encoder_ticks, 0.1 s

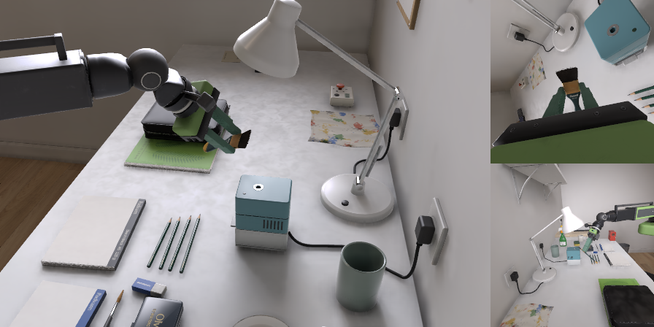R joints -74 158 11 -51 43, 248 818 164, 3 65 -76, 46 -68 -57, 34. Torso joints 598. Camera 931 353 654, -67 49 -56, 59 81 0
1208,158,2174,1472,2539,34,598

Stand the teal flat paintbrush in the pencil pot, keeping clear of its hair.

1249,149,2193,1617,2486,22,598
